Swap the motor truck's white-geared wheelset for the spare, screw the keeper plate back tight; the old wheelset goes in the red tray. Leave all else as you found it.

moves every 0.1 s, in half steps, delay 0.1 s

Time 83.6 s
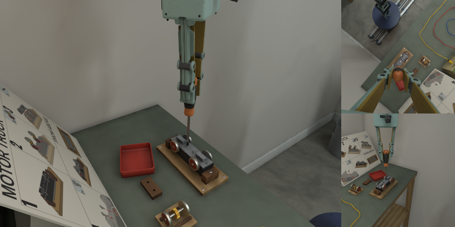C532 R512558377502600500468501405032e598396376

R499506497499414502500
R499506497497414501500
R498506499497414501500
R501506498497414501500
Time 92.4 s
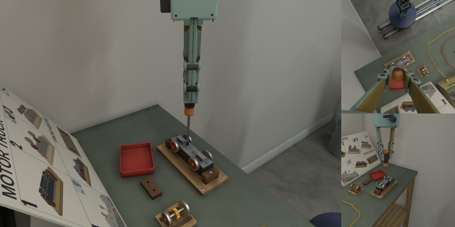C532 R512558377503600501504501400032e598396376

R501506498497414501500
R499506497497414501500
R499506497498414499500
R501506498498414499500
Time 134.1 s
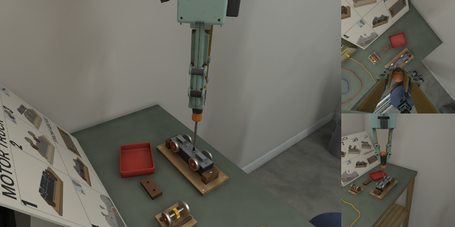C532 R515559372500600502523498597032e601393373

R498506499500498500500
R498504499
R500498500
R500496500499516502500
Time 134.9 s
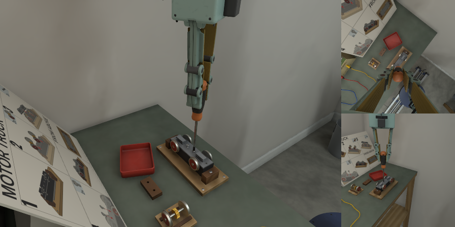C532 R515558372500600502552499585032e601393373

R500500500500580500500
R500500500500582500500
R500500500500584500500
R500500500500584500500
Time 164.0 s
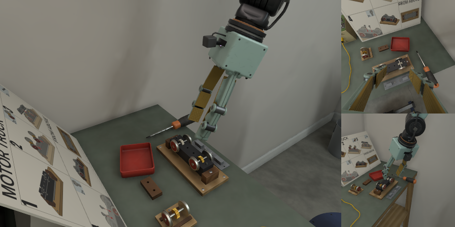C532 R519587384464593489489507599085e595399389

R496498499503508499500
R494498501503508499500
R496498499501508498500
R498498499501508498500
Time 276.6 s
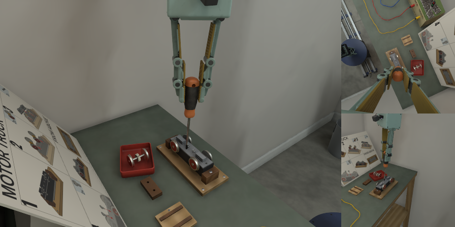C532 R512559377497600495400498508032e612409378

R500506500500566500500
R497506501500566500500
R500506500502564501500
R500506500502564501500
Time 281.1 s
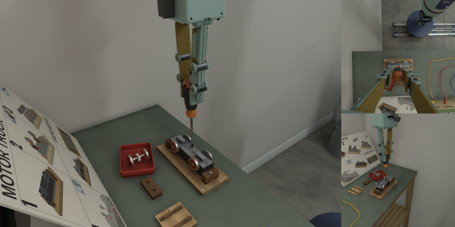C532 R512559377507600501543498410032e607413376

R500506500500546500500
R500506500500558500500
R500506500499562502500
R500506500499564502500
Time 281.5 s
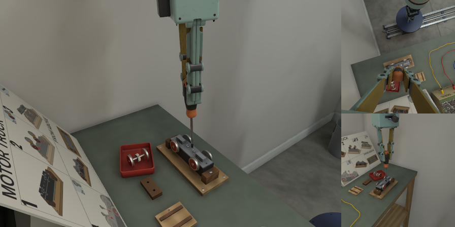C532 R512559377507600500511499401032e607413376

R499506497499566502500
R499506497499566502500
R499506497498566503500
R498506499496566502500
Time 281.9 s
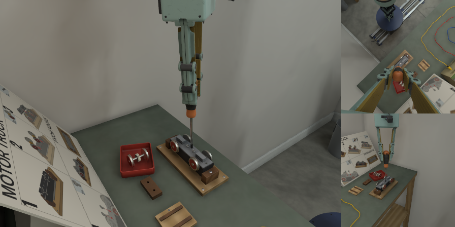C532 R512559377506600498464500407032e607413377

R500506500497566501500
R500506500500566500500
R499506497499566502500
R498506499499566502500
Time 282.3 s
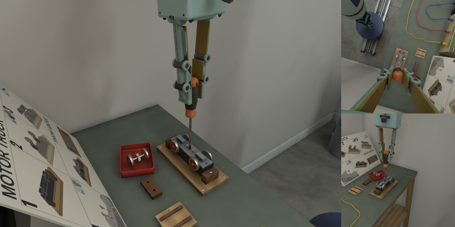C532 R512559377503600495424499435032e609412379

R500506500500566500500
R500506500500566500500
R498506499502566501500
R500506500501566503500
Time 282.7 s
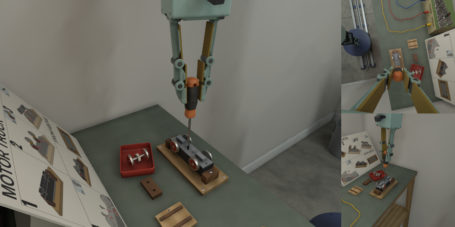C532 R512559377501600494403499478032e610411379

R500506500501566503500
R497506501501566503500
R500506500500564500500
R499506502500564500500
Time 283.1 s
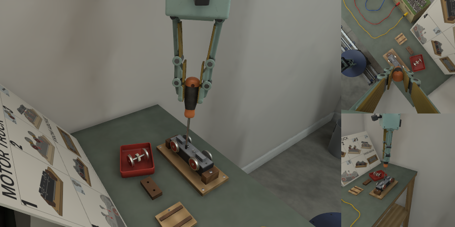C532 R512559377497600494403498526032e612409379

R499506502502566501500
R500506500503566502500
R500506500502566501500
R500506500502566501500
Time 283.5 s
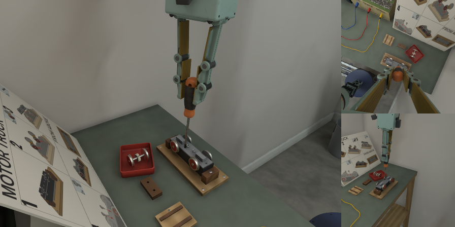C532 R512559377494600497430498572032e614408377

R499506502502566501500
R500506500502566501500
R500506500502560501500
R500506500502538501500
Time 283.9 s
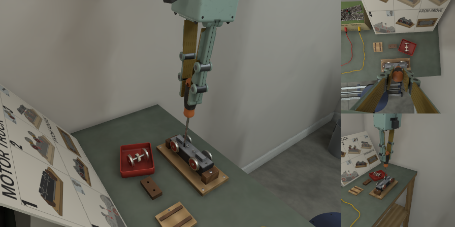C532 R512559377493600499466498594032e615408377

hold
R501506503501504498500
hold
hold
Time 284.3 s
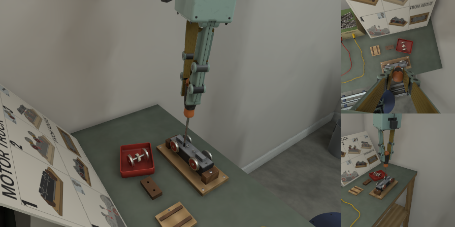C532 R512559377493600500477499597032e615408376

R502500501503500499500
R499492502503494499500
R499490502501470498500
R498492506499442497500
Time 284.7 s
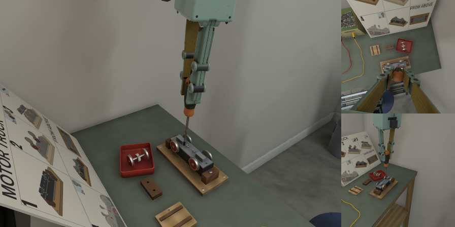C532 R512558377494600501468497595032e615407376

R497496508498428499500
R495496507498426499500
R495494504499424497500
R496496502502422497500
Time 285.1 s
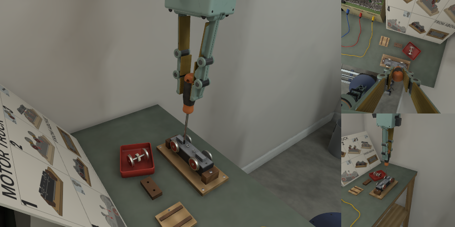C532 R511557379495600497428499569032e614408378

R497498501501420498500
R497498501501418498500
R497500501501418498500
R499500497501418498500
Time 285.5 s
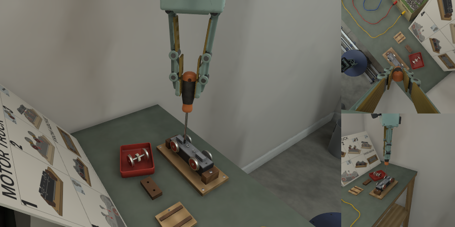C532 R510557379499600496401500515032e612410379

R498498496503416499500
R498498496503416499500
R501500496503416499500
R503502495502416501500
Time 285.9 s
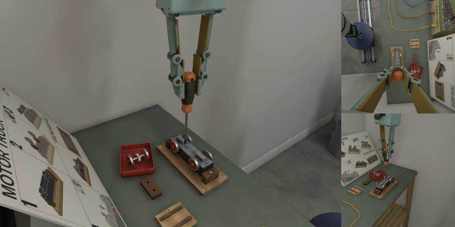C532 R510557378502600498415501447032e610411377

R505500496502416501500
R504500498502416501500
R503498499500416500500
R503498499500416500500
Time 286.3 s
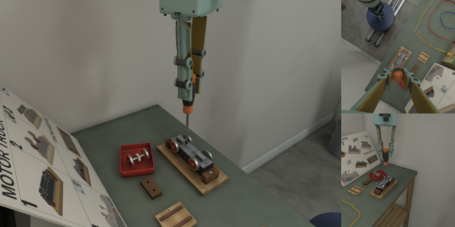C532 R511557377501600500456501410032e610410376

R503500499501416498500
R503500499501416498500
R501500498500418500500
R503498499500418500500
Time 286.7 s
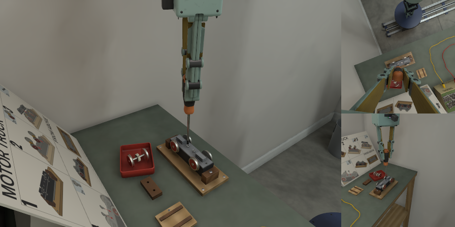C532 R512557377502600501517501401032e611410376

R503498499500418500500
R500500500500418500500
R500500500500418500500
R500500500500420500500
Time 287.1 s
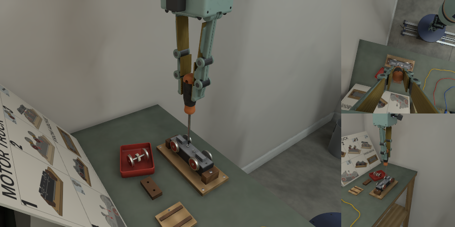C532 R512557377500600502571501429032e612410376

R500500500500420500500
R500500500500418500500
R500500500500418500500
R500500500500418500500
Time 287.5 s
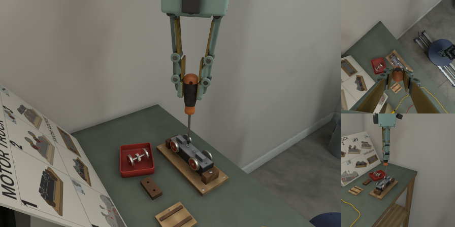C532 R512557377499600502599501483032e612409376

R500500500501418498500
R500500500501420498500
R500500500500420500500
R502500501500418500500
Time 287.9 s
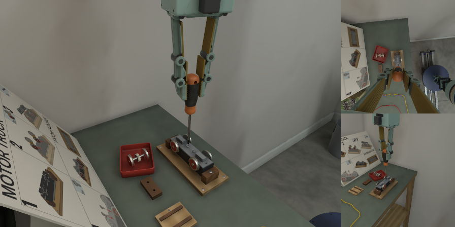C532 R512557377499600502591500542032e612409376

R502500501500418500500
R500500500500418500500
R498500499498418499500
R498500499498428499500
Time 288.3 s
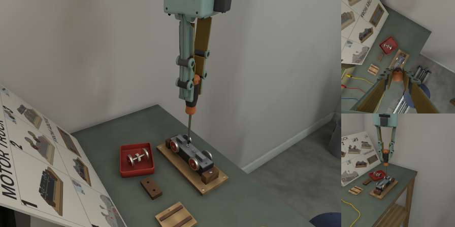C532 R512557377498600501549500587032e613409376

R500500500500460500500
R502500501500488500500
hold
R500500500500500500500
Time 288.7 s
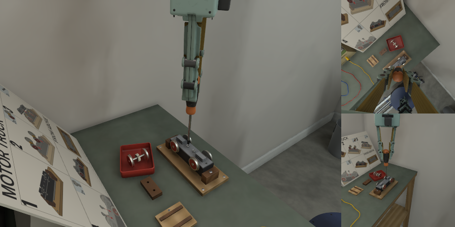C532 R512557377499600500525500597032e613409376

hold
hold
R498500499
R498502499500498500500
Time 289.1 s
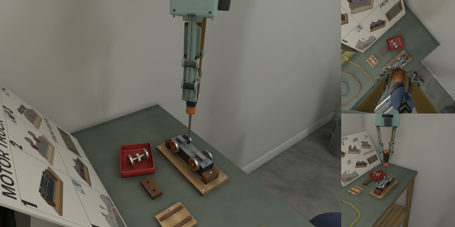C532 R512557377499600500525500597032e613409376

R498506499
R500510500
R500510500
R500508500499506502500
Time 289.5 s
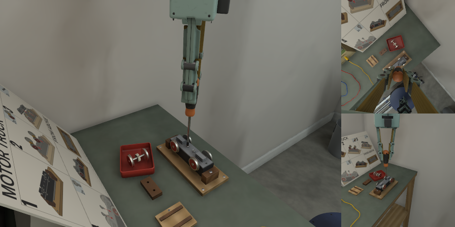C532 R512558377498600500524500597032e612409376

R500508500500534500500
R500508500498564499500
R500508500500580500500
R502508501499582502500
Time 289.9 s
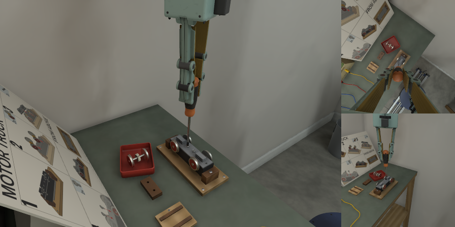C532 R512558377498600501554500584032e612410376

R502508501500582500500
R500508500498582499500
R500508500498582499500
R501508498500582500500
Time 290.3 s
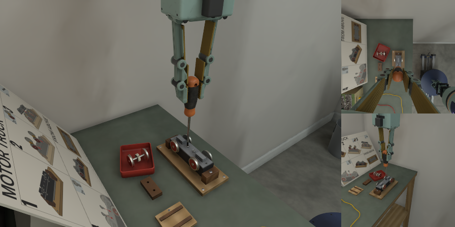C532 R512558377499600502592501539032e612410376

R501508498500582500500
R501508498498582499500
R500508500497578501500
R503508499497550501500
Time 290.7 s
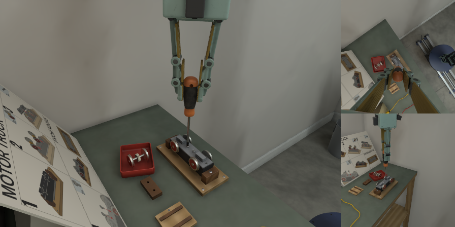C532 R512558377499600502596501473032e611410375

R501508498498518499500
hold
hold
R501506498498534499500
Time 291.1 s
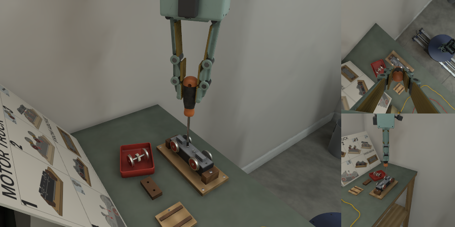C532 R512558377500600503594501465032e611410375

R503506499497568501500
R501506498497582501500
R501506498497582501500
R501506498498582499500
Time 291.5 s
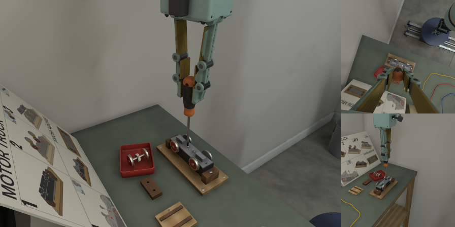C532 R512559377500600502568502426032e611410375

R501504498498582499500
R501504498497584501500
R501504498497586501500
R501504498497586501500
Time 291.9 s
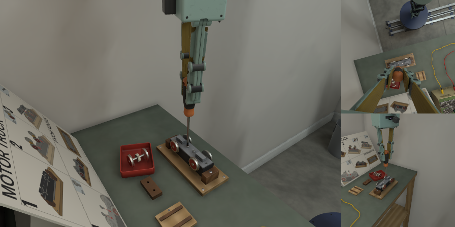C532 R512559377501600502512502401032e610411375

R501504498497584501500
R501504498497584501500
R501504498497586501500
R501504498497586501500
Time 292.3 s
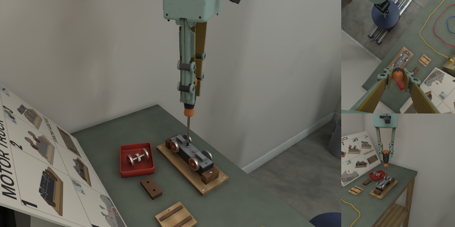C532 R512559377501600501451502413032e610411376

R500504500497584501500
R500504500497584501500
R500504500497586501500
R501504498497584501500
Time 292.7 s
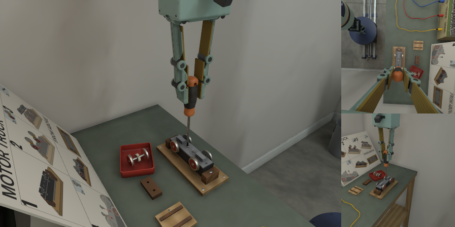C532 R512559377501600500406501466032e610411376

R499504497497582501500
R499504497497582501500
R500504500499582502500
R500504500499582502500
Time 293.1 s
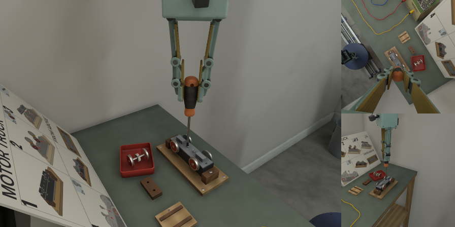C532 R512559377501600500402501518032e610411376

R500504500499582502500
R500504500499582502500
R502504501499582502500
R500504500499584502500
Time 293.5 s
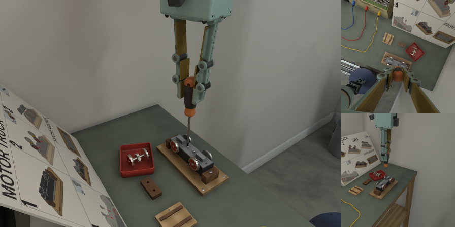C532 R512559377499600499430500571032e611410376

R500504500497584501500
R500504500498566499500
R500504500500534500500
R501504498500510500500
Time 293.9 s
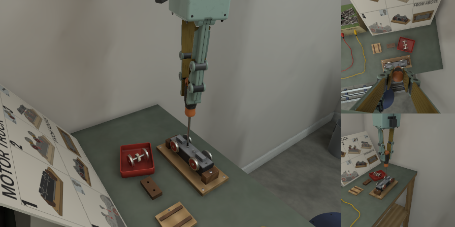C532 R512559377498600500475500597032e612410376

R500504500
hold
R500502500
R500498500
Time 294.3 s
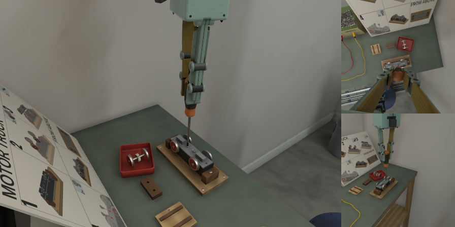C532 R512559377499600500476500597032e612410376

R500496500499484502500
R502496501499454502500
R500496500500430500500
R500498500500420500500
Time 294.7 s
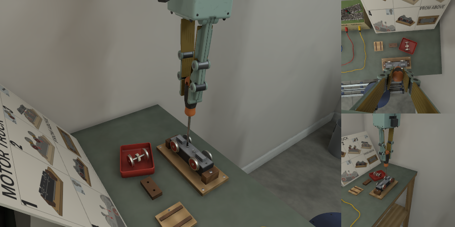C532 R512558377498600499455500589032e612409377

R500500500501418498500
R500500500500420500500
R500500500500420500500
R500500500500420500500
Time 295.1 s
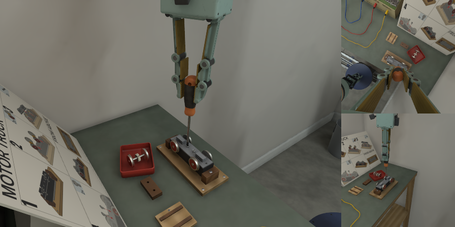C532 R512558377499600499412500548032e612410377

R500500500500420500500
R500500500500420500500
R500500500500420500500
R500500500500418500500
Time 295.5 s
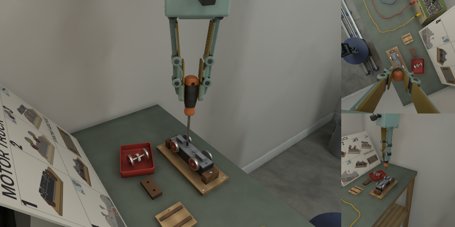C532 R512558377500600499401500489032e611410377

R500500500500416500500
R500500500500416500500
R500500500498418499500
R500500500498416499500
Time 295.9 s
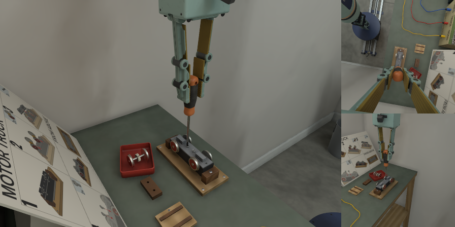C532 R512558377501600499426500433032e611410377

R500500500500416500500
R500500500500416500500
R500500500500416500500
R500500500498416499500
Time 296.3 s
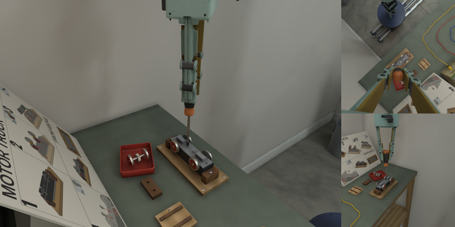C532 R512558377502600500479501402032e610411376

R500500500498416499500
R498500499500416500500
R500500500500416500500
R500500500500418500500
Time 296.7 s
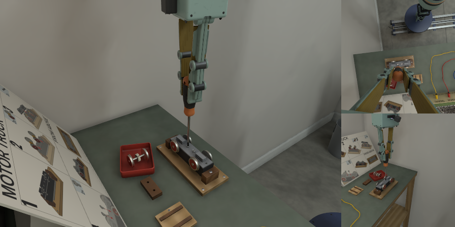C532 R512558377502600501541500409032e610411376

R500500500500416500500
R500500500500416500500
R500500500500416500500
R500502500500418500500
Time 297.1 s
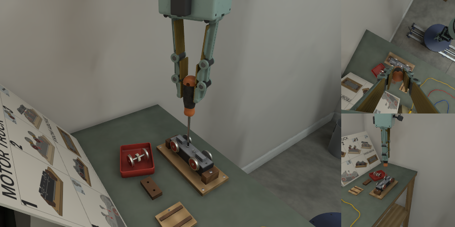C532 R512558377501600502587500450032e611410376

R501502498500418500500
R501500498501420498500
R500500500500420500500
R500500500500420500500
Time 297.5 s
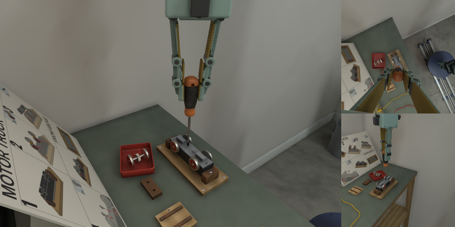C532 R512558377499600502600501509032e611410375

R500504500500440500500
R500508500501474498500
R500508500501516498500
R500506500498554499500
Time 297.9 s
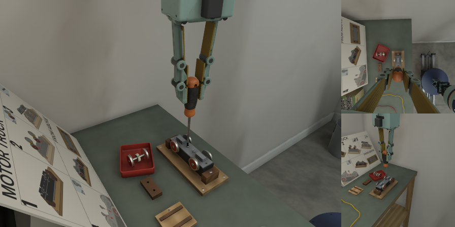C532 R512559377498600502591501541032e612410375

R501506498498568499500
R501506498498546499500
hold
hold
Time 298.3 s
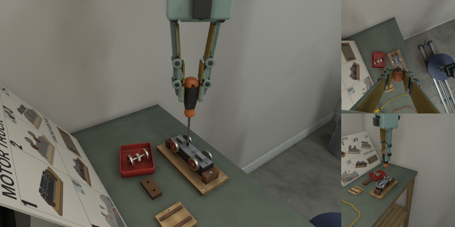C532 R512559377499600503600501506032e611410375

R500506500
R500506500499508497500
R501506498498538499500
R501506498498568499500
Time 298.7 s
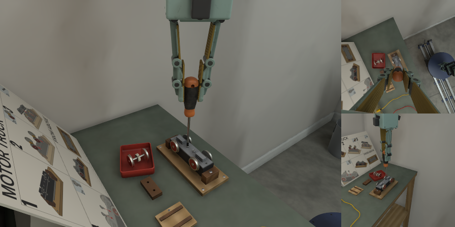C532 R512559377499600502600501501032e611410375

R501506498498582499500
R500506500498584499500
R500506500498584499500
R503506499497584501500
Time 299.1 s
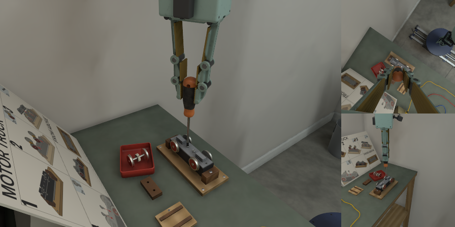C532 R512559377500600503584501445032e611410375

R501506498497584501500
R501506498497586501500
R501506498497586501500
R501506498497586501500
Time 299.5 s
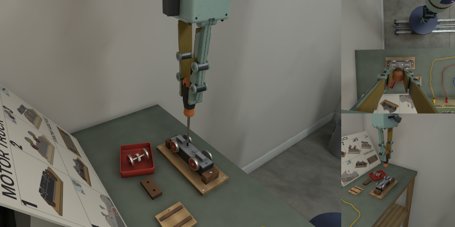C532 R512559377501600502536502407032e610411375

R501506498497586501500
R498506499497588501500
R500506500497586501500
R500506500497586501500
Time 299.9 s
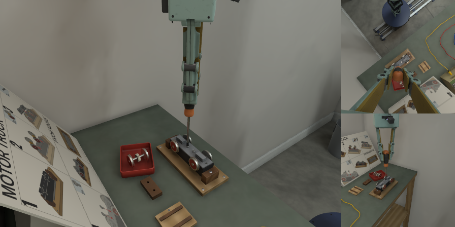C532 R512559377501600501473502404032e610411376

R498506499497584501500
R501506498499584502500
R500506500499584502500
R500506500497584501500
